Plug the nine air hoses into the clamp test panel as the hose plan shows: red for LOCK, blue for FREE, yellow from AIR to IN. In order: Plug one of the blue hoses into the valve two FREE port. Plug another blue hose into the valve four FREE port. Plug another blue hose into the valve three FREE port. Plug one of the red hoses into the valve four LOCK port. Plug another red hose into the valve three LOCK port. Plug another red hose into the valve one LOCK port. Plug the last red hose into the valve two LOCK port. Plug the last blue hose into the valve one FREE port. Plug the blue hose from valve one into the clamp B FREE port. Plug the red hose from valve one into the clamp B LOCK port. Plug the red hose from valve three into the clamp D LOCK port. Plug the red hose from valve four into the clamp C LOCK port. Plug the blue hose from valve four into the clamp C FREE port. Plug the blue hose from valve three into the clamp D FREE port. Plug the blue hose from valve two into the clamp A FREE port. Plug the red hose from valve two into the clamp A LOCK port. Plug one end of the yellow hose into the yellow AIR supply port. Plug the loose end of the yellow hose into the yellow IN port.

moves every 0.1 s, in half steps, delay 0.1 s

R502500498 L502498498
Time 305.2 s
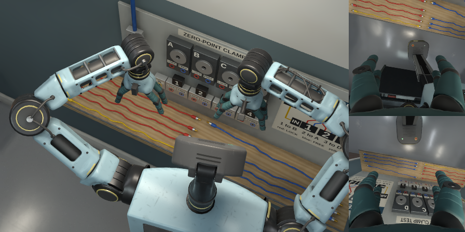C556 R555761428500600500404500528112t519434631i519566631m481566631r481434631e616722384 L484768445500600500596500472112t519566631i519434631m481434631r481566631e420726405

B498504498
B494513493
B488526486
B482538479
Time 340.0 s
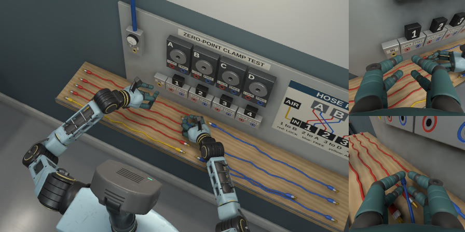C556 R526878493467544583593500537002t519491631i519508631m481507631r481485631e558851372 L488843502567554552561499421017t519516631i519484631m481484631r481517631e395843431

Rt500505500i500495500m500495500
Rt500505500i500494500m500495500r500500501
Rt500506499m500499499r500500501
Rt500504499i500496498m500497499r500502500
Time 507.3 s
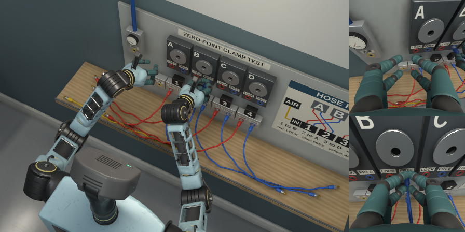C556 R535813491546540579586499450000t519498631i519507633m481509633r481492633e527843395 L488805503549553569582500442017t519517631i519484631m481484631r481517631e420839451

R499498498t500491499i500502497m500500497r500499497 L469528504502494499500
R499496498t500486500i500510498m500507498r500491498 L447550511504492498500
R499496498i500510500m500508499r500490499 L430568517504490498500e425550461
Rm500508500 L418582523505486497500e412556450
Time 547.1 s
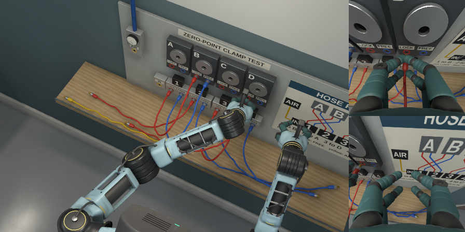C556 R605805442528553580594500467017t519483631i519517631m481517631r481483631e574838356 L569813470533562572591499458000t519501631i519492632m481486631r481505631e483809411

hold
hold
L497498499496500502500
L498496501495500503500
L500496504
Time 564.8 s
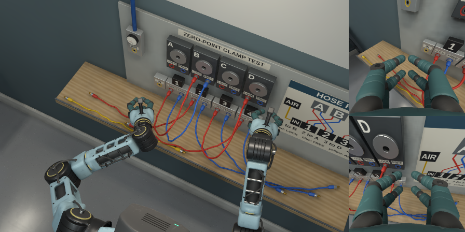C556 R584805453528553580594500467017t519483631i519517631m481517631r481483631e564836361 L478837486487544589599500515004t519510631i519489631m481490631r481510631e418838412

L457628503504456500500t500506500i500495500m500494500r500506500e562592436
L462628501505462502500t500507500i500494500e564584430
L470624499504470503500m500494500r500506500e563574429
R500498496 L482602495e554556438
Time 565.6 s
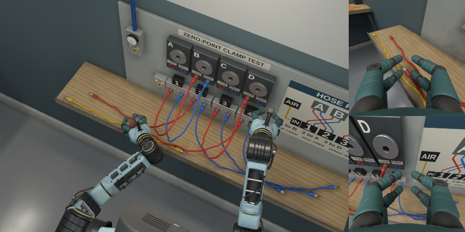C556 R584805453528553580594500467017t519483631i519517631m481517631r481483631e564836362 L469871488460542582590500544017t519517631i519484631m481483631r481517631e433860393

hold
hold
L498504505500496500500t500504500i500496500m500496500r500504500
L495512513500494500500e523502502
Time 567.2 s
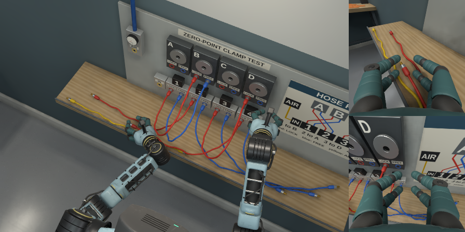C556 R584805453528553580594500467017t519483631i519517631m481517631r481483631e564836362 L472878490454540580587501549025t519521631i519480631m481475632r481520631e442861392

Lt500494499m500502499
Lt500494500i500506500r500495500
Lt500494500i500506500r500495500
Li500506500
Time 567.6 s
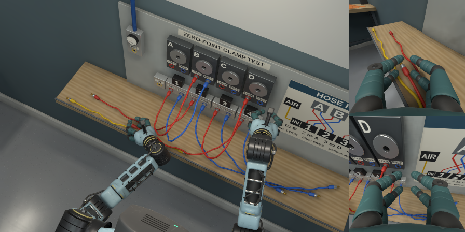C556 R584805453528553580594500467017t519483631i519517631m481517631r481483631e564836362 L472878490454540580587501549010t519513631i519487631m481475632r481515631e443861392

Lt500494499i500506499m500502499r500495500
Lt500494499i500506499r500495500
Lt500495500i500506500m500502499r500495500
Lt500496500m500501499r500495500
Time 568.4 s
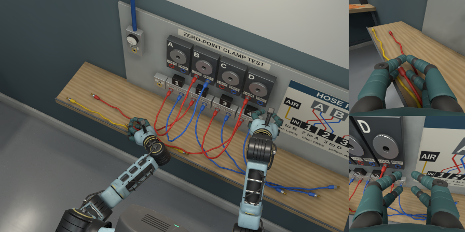C556 R584805453528553580594500467017t519483631i519517631m481517631r481483631e564836362 L472878490455540580587501549000t519505633i519493633m481474632r481505631e443861392

Lt500488494i500519491m500516496r500487494
Lt500477486i500535477m500533486r500473481
Lt500468476i500546459m500547472r500462465
Lt500469478i500545461m500544474r500467470
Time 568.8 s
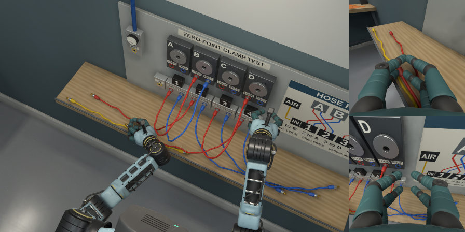C556 R584805452528553580594500467017t519483631i519517631m481517631r481483631e564836362 L472878490454540580587501549000t519503632i519494633m481476631r481497629e443861392

Lt500473482i500541467m500538480r500473477
Lt500477486i500537474m500532485r500479484
L501508497t500481489i500532479m500527489r500484489
L501504497t500485492i500527485m500521493r500489493
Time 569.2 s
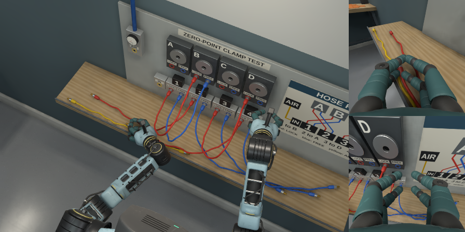C556 R584805452528553580594500467017t519483631i519517631m481517631r481483631e564836362 L472878489454540579587501550000t519503631i519493633m481477631r481495627e443861392

L502498499t500488495i500521490m500514496r500495497
L504492503t500492497i500515493m500508498r500499500
L508490507r500499500
L509492513t500491496
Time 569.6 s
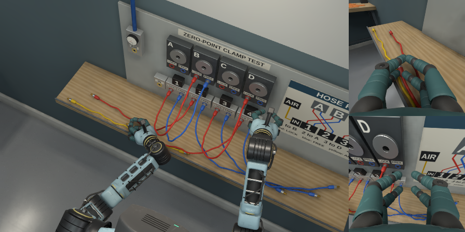C556 R584805453528553580594500467017t519483631i519517631m481517631r481483631e564836362 L472878490455541579587501549000t519504632i519493634m481478631r481497628e443861392

L510498515
L505506511i500516493m500504499r500498499
L503510505t500491496i500515493r500499499
Lt500498497i500508495m500503500r500505501
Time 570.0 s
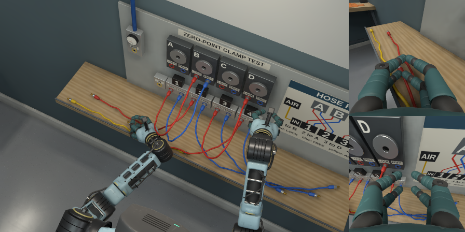C556 R584805453528553580594500467017t519483631i519517631m481517631r481483631e565836362 L474878492454541579587500550000t519504633i519493634m481482630r481496628e445860394

Lt500507499i500497497m500502501r500515503
Lt500512498i500491497r500520503
Lt500511499m500502501r500519502
Lt500507500r500511501
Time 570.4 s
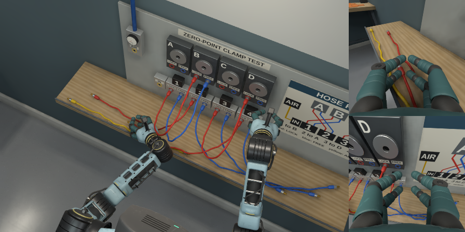C556 R584805452528553580594500467017t519483631i519517631m481517631r481483631e564836362 L474878492454541579587501550007t519512631i519489631m481481631r481510630e445860394

hold
Lm500504500r500501500
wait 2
L499508494m500505500
L500510487
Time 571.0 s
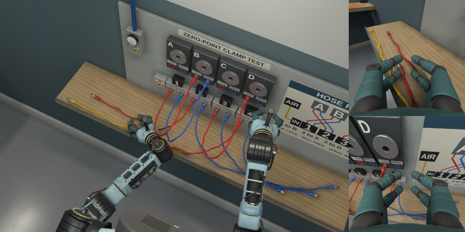C556 R584805452528553580594500467017t519483631i519517631m481517631r481483631e564836362 L474878492454541579587501550017t519516631i519484631m481481631r481516631e446860394

L500516487
L501518488t500495500i500504501m500502500r500496501
L499512494504500498500m500500499
L499510494t500495500i500505500m500499500
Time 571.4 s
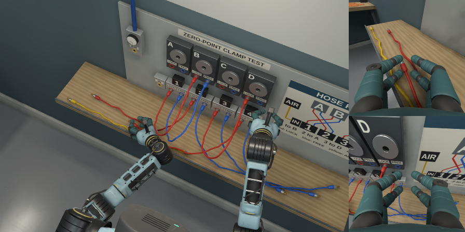C556 R584805453528553580594500467017t519483631i519517631m481517631r481483631e564836362 L474879491455541579587500550013t519514631i519485631m481484631r481515631e445861393

Lt500495500i500506500m500499500r500494500
Lt500495500i500506500r500493499
Lt500495500i500506500m500499500r500492499
Lt500495500i500506500r500492499
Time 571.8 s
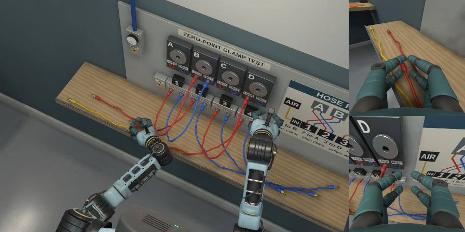C556 R585805452528553580594500467017t519483631i519517631m481517631r481483631e564836362 L474879490455539580587499549001t519508631i519491631m481483631r481514632e445861392

Lt500495500i500506500r500492499
Lt500494500i500507500r500491499
Lt500494499i500507499r500490498
Lr500489498
Li500507497m500501500r500490497
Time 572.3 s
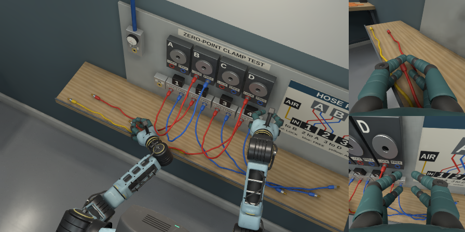C556 R585805452528553580594500467017t519483631i519517631m481517631r481483631e565836362 L475879490455539580587498549000t519505633i519493634m481482631r481511634e445861392

Lt500487494i500519490m500514495r500481491
Lt500477486i500535477m500530485r500465478
Lt500467476i500546459m500542471r500454461
L495510498496500502500t500468476i500546459m500538472
Lt500471480i500543464m500534477r500461468
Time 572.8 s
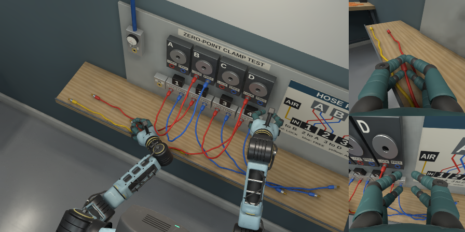C556 R585805452528553580594500467017t519483631i519517631m481517631r481483631e565836362 L475879490455540580587498549000t519503632i519494633m481488630r481506632e445861392

Lt500471479i500544462m500535475r500460466
Li500545461m500536474r500459465
Lt500470478i500546460m500537473r500458464
Lt500469477i500546458m500537472r500458463
Li500547457m500538471r500457462
Lt500468476i500547456m500539470r500457460
Lt500468475i500548454m500540469r500456459
Lm500540468r500456458
hold
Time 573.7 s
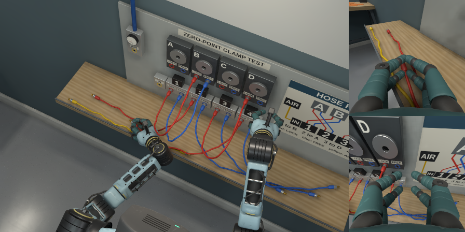C556 R585805452528553580594500467017t519483631i519517631m481517631r481483631e564836362 L475879490455540580587498549000t519502631i519494633m481488629r481506632e445861392

Lt500468475
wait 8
L494508496
L494506496
hold
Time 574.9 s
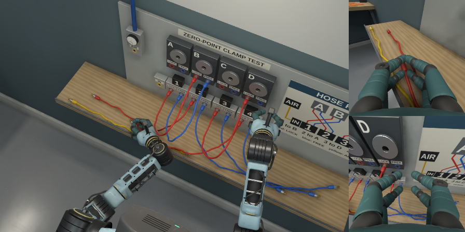C556 R585805452528553580594500467017t519483631i519517631m481517631r481483631e564836362 L475879490455540580587498549000t519502631i519494633m481488629r481506632e445861392

hold
L495504498
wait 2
L494500496
L495496494
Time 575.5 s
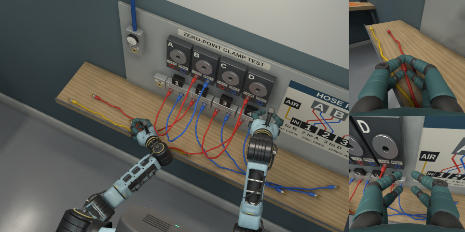C556 R585805453528553580594500467017t519483631i519517631m481517631r481483631e564836362 L474879490455540580587499549000t519502631i519494633m481488629r481506632e445861392

L494488487498504501500
L496480478497510499500e471506492
L497476463497522499500
L499480449495534498500
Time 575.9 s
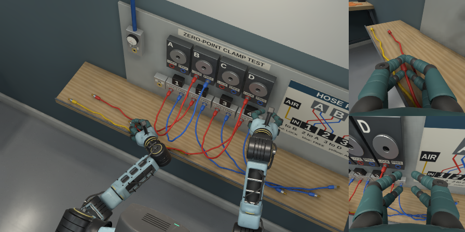C556 R584805453528553580594500467017t519483631i519517631m481517631r481483631e564836362 L474878488458541581589499547000t519502631i519494633m481488629r481506632e443862391

L500484437493542499500
L502486432493548499500
L501484426490548498500e404498456
L501480421487546497500e407490461
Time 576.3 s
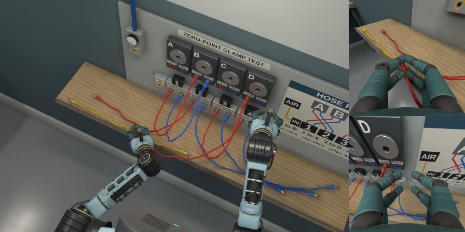C556 R584805453528553580594500467017t519483631i519517631m481517631r481483631e564836362 L474875479478545587597500525000t519502631i519494633m481488629r481506632e430864384

L501470408479542499500e414484467
L501462399473540500500e429482473
L505448397469536500500e447484488
L513434404465534502500e472486507
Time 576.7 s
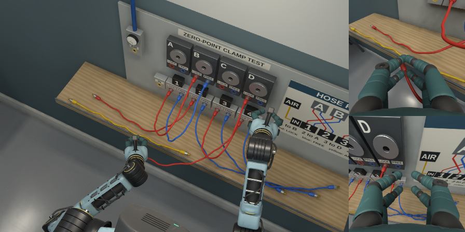C556 R584805453528553580594500467017t519483631i519517631m481517631r481483631e564836361 L475871464499555584600500501000t519502631i519494633m481488629r481506632e415862378

L525414420466534503500e505490538
L537396439469534504500e540490567
L548384456472534507500e568486591
L556376468474534506500e591478607
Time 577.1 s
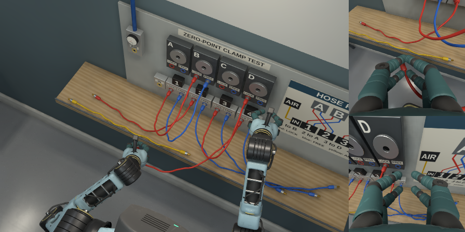C556 R584805453528553580594500467017t519483631i519517631m481517631r481483631e564836362 L479857451513569571598500483000t519502631i519494633m481488629r481506632e413860381

L561374479480532505500e595456620
L567372487487530504500e557408641
L569372495490526503500r500456459e524368647
L566372503495524503500e513348634
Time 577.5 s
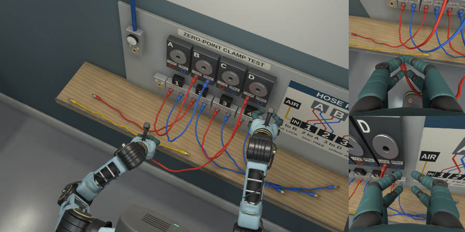C556 R584805453528553580594500467017t519483631i519517631m481517631r481483631e564836362 L490838448522576561594500466000t519502631i519494633m481488629r481506632e426854400

L566376507499518498500e527360603
L572380511504512496500e543378577
L583394519513506491500e547394555
L591410531522502487500i500548453e552416537
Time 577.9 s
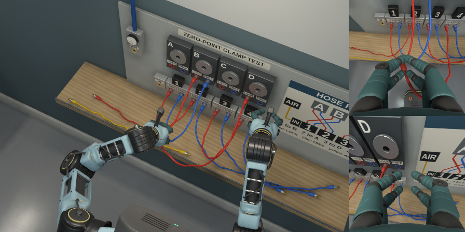C556 R584805453528553580594500467017t519483631i519517631m481517631r481483631e564836362 L501818450527576559590500457000t519502631i519494633m481488629r481506632e430832419

L596434546530502483500t500469476i500547455m500539470r500457460e548448521
L601454559533502481500t500469477i500547457m500538471r500458462e546474511
L604472569538504481500t500469476i500548455m500539470r500457460e544494503
L604484575538506481500t500468475i500548454m500540469r500456459e545510496
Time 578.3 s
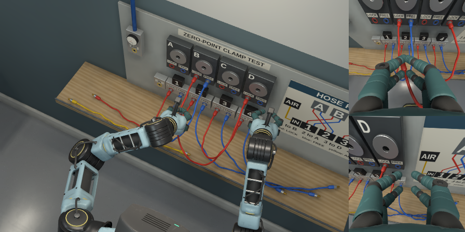C556 R584805453528553580594500467017t519483631i519517631m481517631r481483631e564836362 L517808458533565569590500457000t519502631i519494633m481488629r481506632e439821424

L604500575538506481500i500548453m500540468
L601512573534506483500
L590526565529508486500
L579534555521510488500
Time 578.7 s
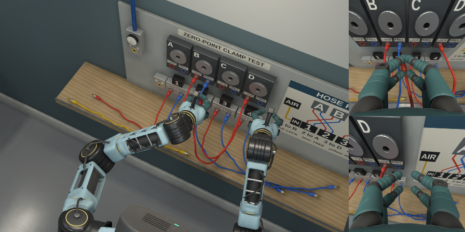C556 R584805453528553580594500467017t519483631i519517631m481517631r481483631e564836361 L534808471540548578589500455000t519502631i519494633m481488629r481506632e447822423

L557532539512510492500
L538524523506508495500
L519512511
L508506503
